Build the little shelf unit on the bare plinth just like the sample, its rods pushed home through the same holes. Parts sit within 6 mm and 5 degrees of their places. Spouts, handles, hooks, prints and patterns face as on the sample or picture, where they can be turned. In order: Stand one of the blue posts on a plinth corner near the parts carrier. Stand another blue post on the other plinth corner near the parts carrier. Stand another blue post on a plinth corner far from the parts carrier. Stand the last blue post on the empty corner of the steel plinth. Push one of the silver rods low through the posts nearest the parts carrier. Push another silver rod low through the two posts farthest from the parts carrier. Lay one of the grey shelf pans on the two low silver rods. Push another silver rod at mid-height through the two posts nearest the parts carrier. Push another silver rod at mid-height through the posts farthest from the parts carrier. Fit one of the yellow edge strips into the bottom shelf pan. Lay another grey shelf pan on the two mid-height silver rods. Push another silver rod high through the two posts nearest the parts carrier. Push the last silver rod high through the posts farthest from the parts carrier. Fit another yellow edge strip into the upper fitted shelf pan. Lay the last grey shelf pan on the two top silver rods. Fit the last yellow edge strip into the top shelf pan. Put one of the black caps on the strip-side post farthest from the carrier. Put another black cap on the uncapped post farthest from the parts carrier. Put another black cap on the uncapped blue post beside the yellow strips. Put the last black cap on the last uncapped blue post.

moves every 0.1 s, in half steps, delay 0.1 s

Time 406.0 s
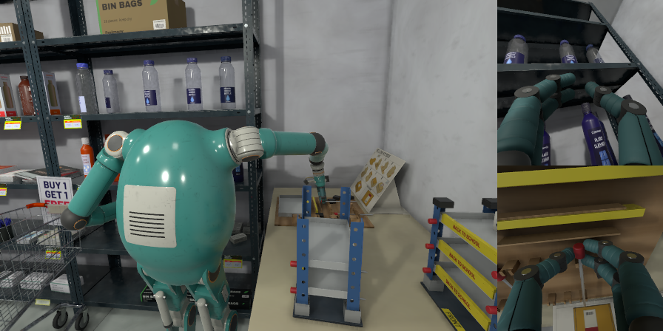C512 R596624598519598506513492599007t500485645i512512646m488508646e566538527 L400553579539417541591527468012t500515645i512486647m488486646e334596495

R500494500
R500482500
R500470500
R500464500
R500464500
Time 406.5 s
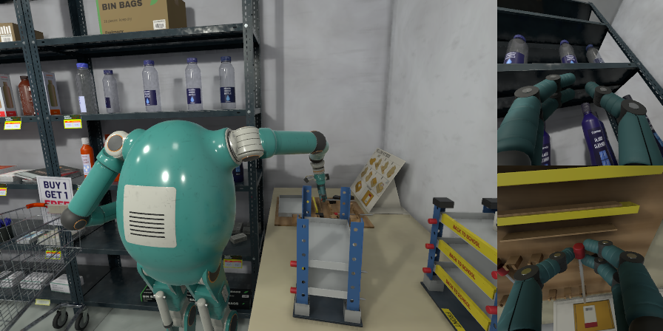C512 R596620597519598506513492599007t500486645i512512646m488508646e567535526 L400553579539417540591527468012t500515645i512486647m488486646e334596495

R500470500
R498480500
hold
hold
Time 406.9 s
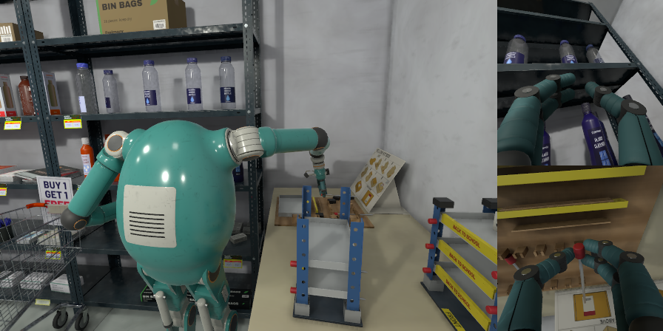C512 R596614598519598506513492599007t500486645i512512646m488508646e568532525 L400553579539417541591527468012t500515645i512486647m488486646e334596495

R500500500
hold
R492496498
R478488497502498500500
R458474493504494500500
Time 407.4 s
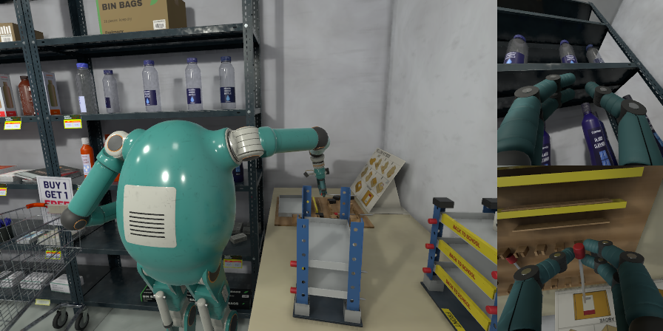C512 R594613597519598506513491599007t500486645i512512646m488508646e569531524 L400553579539417541591527468012t500515645i512486647m488486646e334596495

R436462488506492500500
R422454484506490502500e517454462
R416450484508488502500e513454464
R412450484508488502500t500512495i500491497m500490496
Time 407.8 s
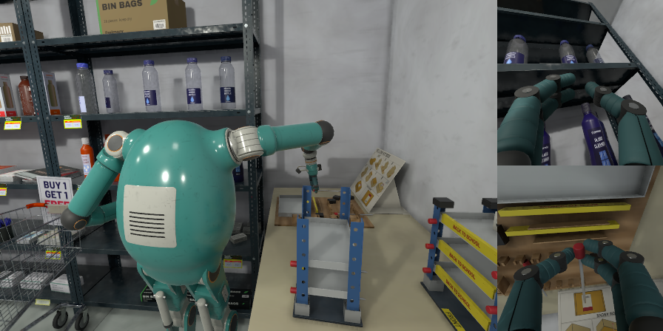C512 R583606595518598511508487599007t500486645i512512646m488508646e572525517 L400553579539417540591527468012t500515645i512486647m488486646e334596495

R412450482506488502500t500514494i500489496m500489495
R412452482506488502500t500512495i500491497m500490496
R412450484508488502500t500514494i500490496m500489495
R412448484508488502500t500510496i500492497m500492496
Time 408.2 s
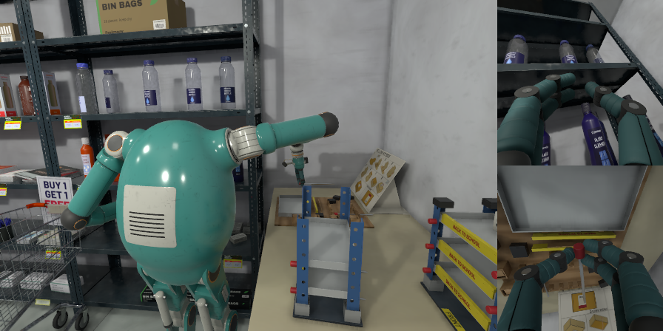C512 R561594591516597520498481598007t500486645i512512646m488508646e574516510 L400553579539417541591527468012t500515645i512486647m488486646e334596495

R412448484506488500500
R412450484506488500500e494472500
R412450484508488502500
R414448484508488502500
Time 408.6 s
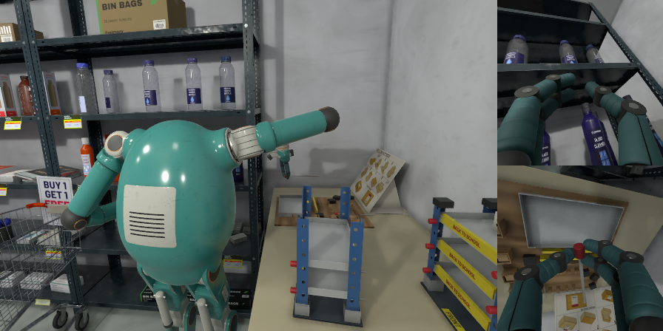C512 R542582587514595527489475596007t500486645i512512646m488508646e573510509 L400553579539417540591527468012t500515645i512486647m488486646e334596495

R412450484506488502500
R412450484506488502500
R412450484508488502500
R412448484508488502500
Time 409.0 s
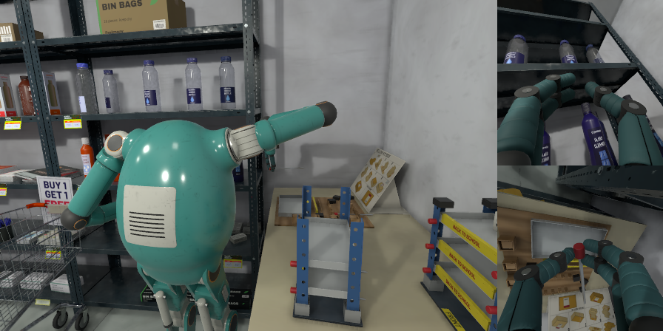C512 R523571583510594533480469593007t500486645i512512646m488508646e571506513 L400553579539417541591527468012t500515645i512486647m488486646e334596495

R412448484506488500500e477468535
R412450484506488500500e473464537
R412450484508488502500e467468539
R414448486508488502500e465468539
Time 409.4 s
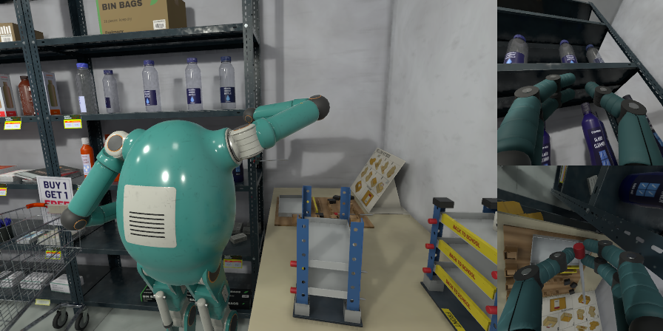C512 R503560579507592539472464589007t500486645i512512646m488508646e564499521 L400553579539417541591527468012t500515645i512486647m488486646e334596495

R420454486506488502500e461468539
R434462488506490500500
R454472491504494500500
R472482495502496502500
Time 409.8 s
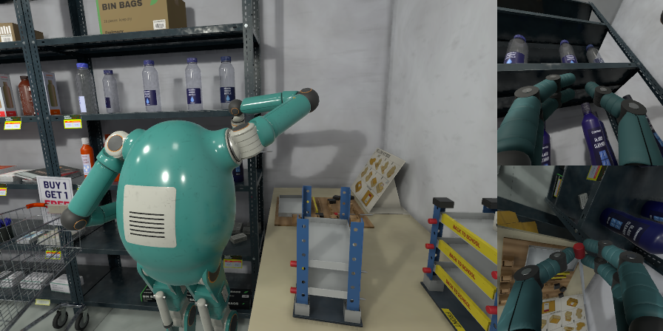C512 R487551576503589545466459585007t500486645i512512646m488508646e557493528 L400553579539417541591527468012t500515645i512486647m488486646e334596495

hold
hold
hold
B499500498
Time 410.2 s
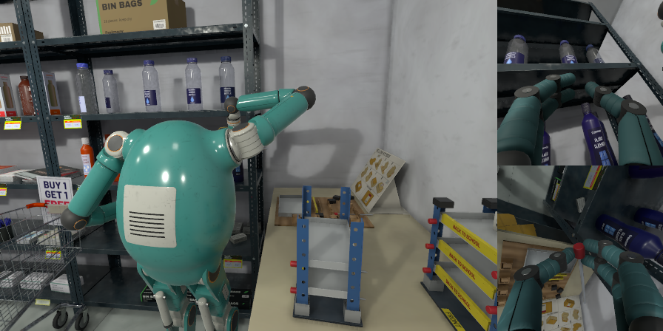C512 R485549576502589545465458584007t500486645i512512646m488508646e556493528 L400553579539417541591527468012t500515645i512486647m488486646e334596495

B495499491
B489497481
B483496470
B478495461
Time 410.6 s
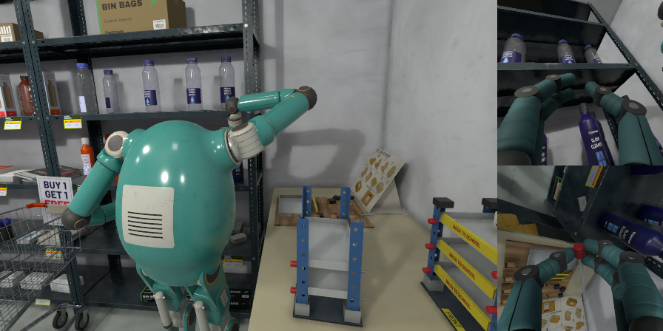C512 R488549571503589545468459585007t500486645i512512646m488508646e558493518 L403553577540417539590527465012t500515645i512486647m488486646e334596496

B473494452
B469493444
B465492437
B461492431
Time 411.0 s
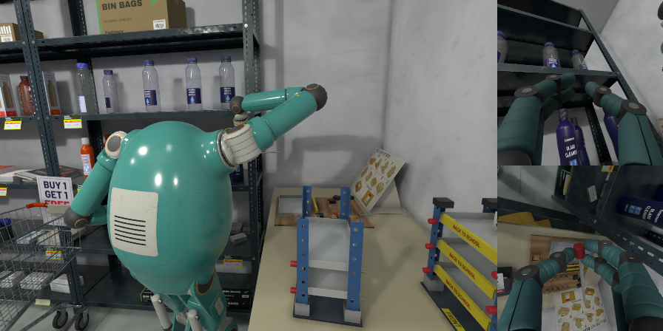C512 R498549550510589544482458589007t500486645i512512646m488508646e559493485 L416553569546417532583527452012t500515645i512486647m488486646e335596500

B458491426
R498498498500500498500 B456491423
R498500500 B456491421
B455492419
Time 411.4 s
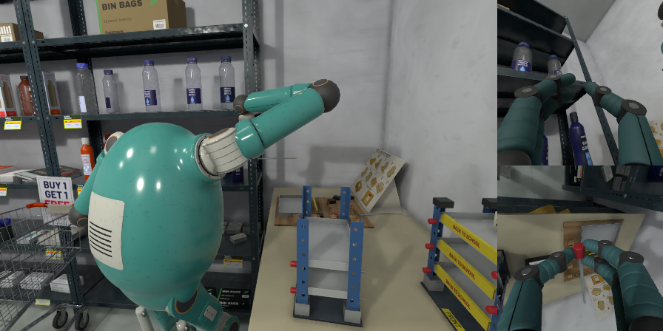C512 R508549517520589540502458591007t500486645i512512646m488508646e552493439 L431553554552417521570527434012t500515645i512486647m488486646e337596505

B455492420
B456492422
B458491425
B461492430
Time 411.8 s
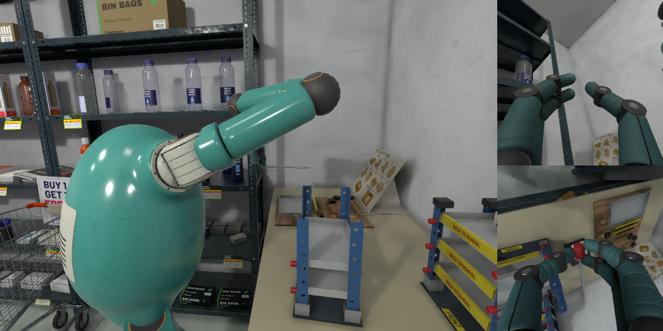C512 R508549480529589535524458588007t500486645i512512646m488508646e533493395 L443553534555417508553527419012t500515645i512486647m488486646e340596510

B464492435
B468493443
Rm500493497 B472494450
B477495460
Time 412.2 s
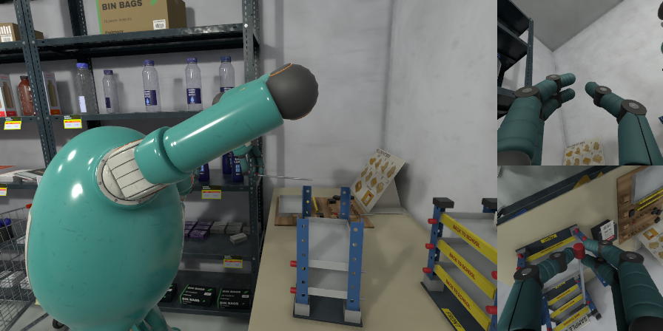C512 R503549452535589528540458582007t500486645i512512646m488508646e512493365 L449553518556417497536527411012t500515645i512486647m488486646e343596513

B483496469
R502500502 B488497478
B494498488
hold
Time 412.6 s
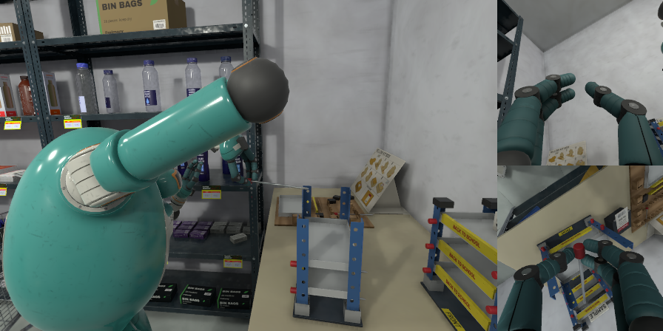C512 R499549440538589525547458578007t500486645i512512646m488508646e503493354 L451553510556417493529527408012t500515645i512486647m488486646e344596514

hold
hold
hold
hold
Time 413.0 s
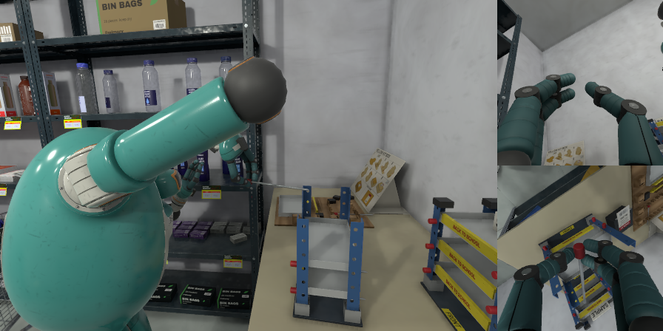C512 R499549440537589525547459578007t500486645i512512646m488508646e503493355 L451553510556417493528527408012t500515645i512486647m488486646e345596514

hold
hold
R496500516502498500500 Lt500502500i500498500m500498500
R491500532502496498500
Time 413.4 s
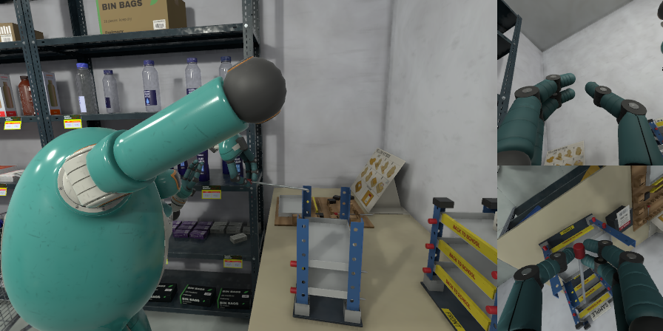C512 R499549440538589525547458578007t500486645i512512646m488508646e503493355 L451553510556417493528527408012t500515645i512486647m488486646e345596514

R487500554504494498500
R482500574506490496500 L502500502
R480500587508488496500 L516498504500502506500
R478500591508488496500 L536494505500502512500
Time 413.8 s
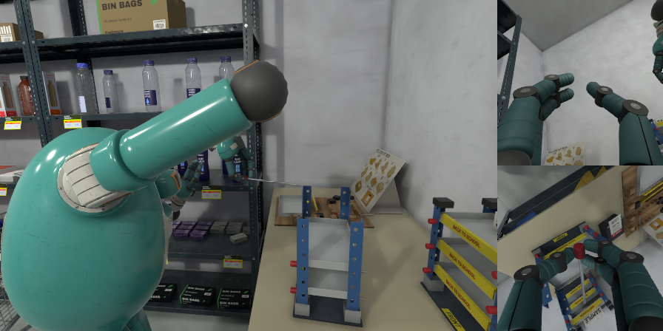C512 R496549453538587530541455579007t500486645i512512646m488508646e506493370 L452553510556418493528527408016t500517645i512484647m488484646e345596514

R478504593508488496500e500500582 L562490508501504520500
R478514591508488496500e498504580 L586488512501506528500
R482536578510486494500t500511495i500490496m500492497 L606488511501508536500
R486562564510486494500t500513495i500489496m500491497 L622490509501508540500
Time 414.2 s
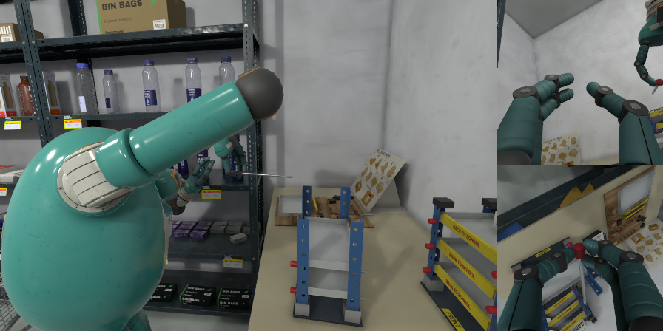C512 R491552473537584539533449580007t500486645i512512646m488508646e506495387 L467551512569428490520532407016t500517645i512484647m488484646e355598522

R491580540510486496500t500514494i500488495m500490496 L628492505499508544500
R498590518508488496500t500515493i500487494m500489495 L628496501499508546500
R502590506508490496500e516560504 L628498493499508548500
R506578502508492498500t500513495i500489496m500490496e514552498 L628502487497506550500
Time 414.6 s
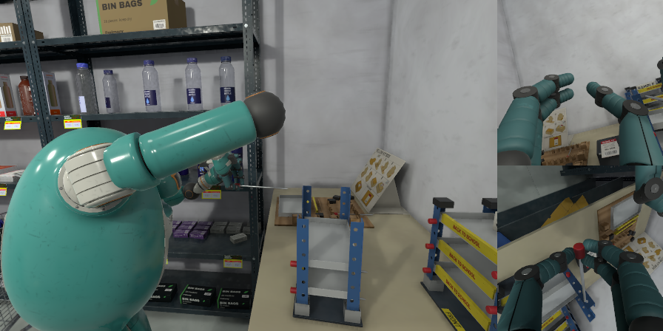C512 R489569481536580547523443579007t500486645i512512646m488508646e509508392 L495550513587453485503535406016t500517645i512484647m488484646e377600529

R516548498504494498500t500511496i500490497m500492497 L626506481497506552500e636504501
R524522493t500510496i500491497 L625512475497506554500e646488500
R518502496 L625508465497504556500e656472494
L623514457495500558500e658456488
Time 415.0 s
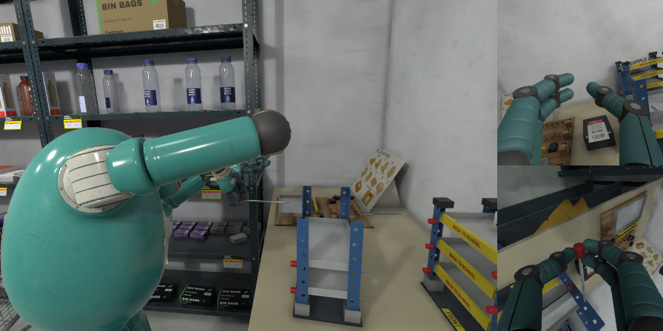C512 R492578481535579551520441578007t500486645i512512646m488508647e511512389 L523553509598488482486530406016t500517645i512484647m488484646e408598529

R502500498 L619514447495500558500e660438480
L615512439498498560500e659422470
L610508427498498562500e657404456
L604504419498496562500e647388442
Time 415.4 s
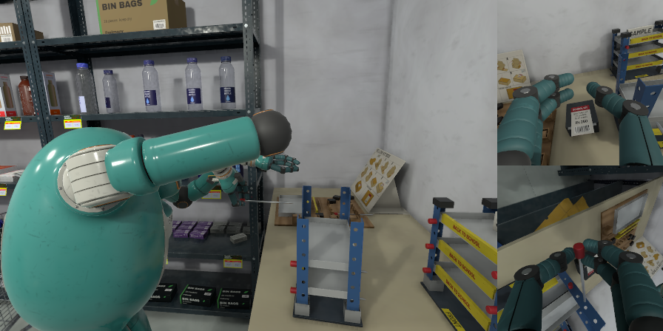C512 R493578481535579550520441578007t500486645i512512646m488508647e511512389 L548557497594529482476518405016t500517645i512484647m488484646e442582523

L588498418499494556500
L574496418499494552500
L562492422499494546500
L548490431501494538500
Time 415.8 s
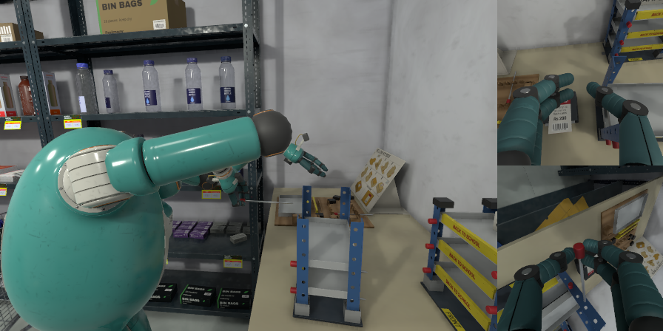C512 R493578480535579550520441578007t500486645i512512646m488508647e511512389 L567557480575564484474506404016t500517645i512484647m488484646e465557507

L540490439501494532500
L533490451501494524500
L523492463500496518500
L511498480500498510500
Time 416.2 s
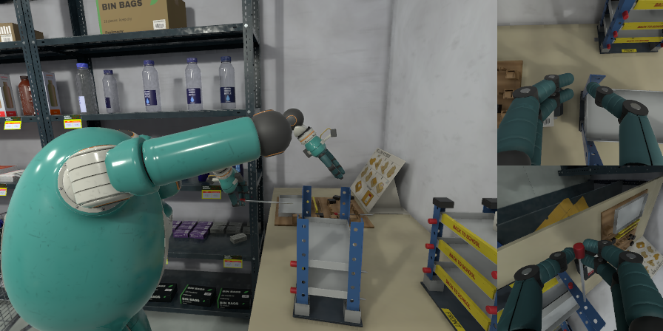C512 R493578480535579550520441578007t500486645i512512646m488508647e511512389 L575556468560579486477501403016t500517645i512484647m488484646e473535491

hold
hold
L502500502
hold
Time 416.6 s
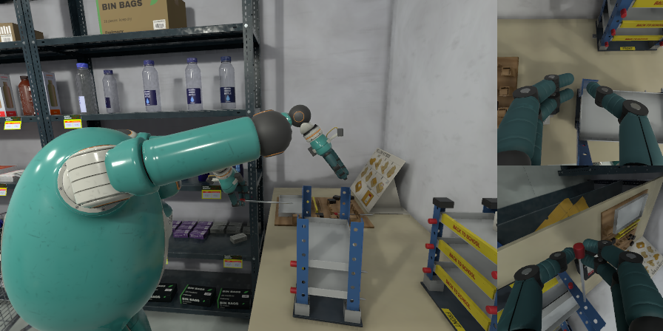C512 R493578481535579550520441578007t500486645i512512646m488508647e511512389 L576555466557581487478500403016t500517645i512484647m488484646e473532489

hold
hold
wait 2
L500498500
hold
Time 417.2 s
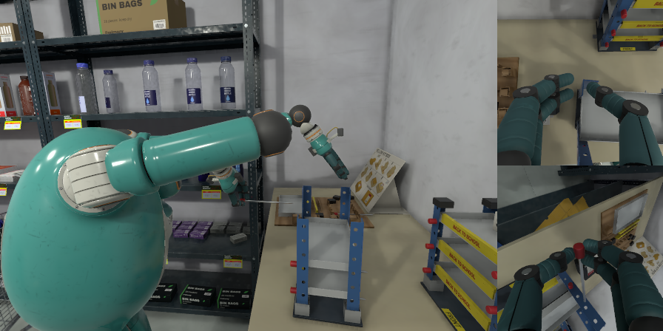C512 R493578480535579550520441578007t500486645i512512646m488508647e511512389 L576555466557581487478500403016t500517645i512484647m488484646e473532489

hold
hold
L498514500
L496526498
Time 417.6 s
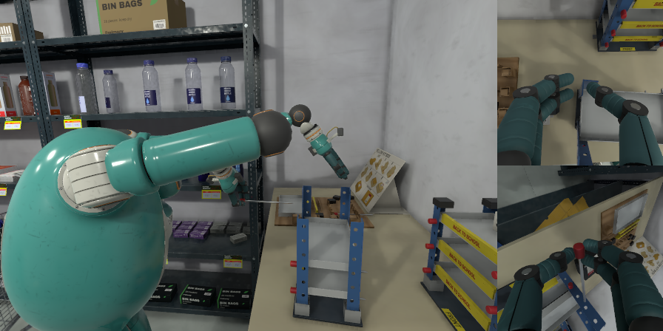C512 R493578480535579551520441578007t500486645i512512646m488508647e511512389 L576556466558581487478500403016t500517645i512484647m488484646e473533489

L494536496500500502500
L496538496
L498540498
L500538500
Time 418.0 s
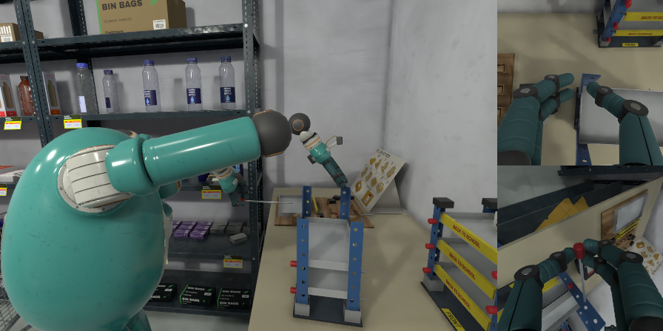C512 R493578480535579550520441578007t500486645i512512646m488508647e511512389 L575563466557581487478500403016t500517645i512484647m488484646e473538490

L500532500
L500526500
L500514500
hold
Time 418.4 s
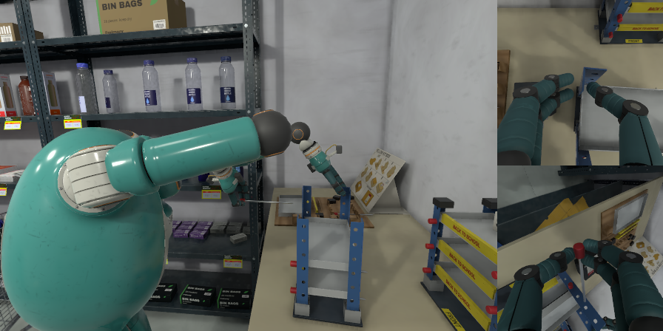C512 R493578480535579550520441578007t500486645i512512646m488508647e511512389 L575569466557581487478500403016t500517645i512484647m488484646e472543490

hold
Lt500496500i500504500m500504500
Li500505500
Lt500496500i500505500m500504500
L500500500t500496500i500505500m500505500
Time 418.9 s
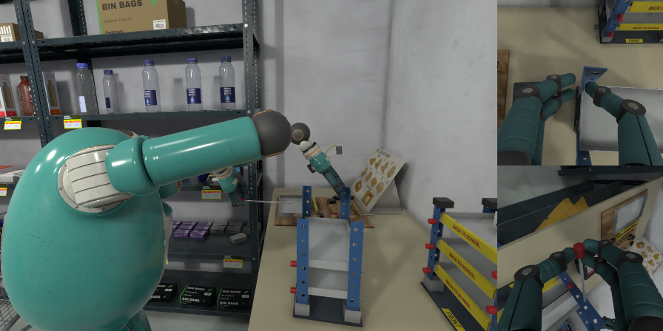C512 R493578480535579550520441578007t500486645i512512646m488508647e511512389 L575570466557581487478500403010t500514645i512487647m488487646e472543490

Lt500496500i500505500
Lt500496500i500505500m500505500
Lt500501500i500505500m500505500
Li500504500m500505500
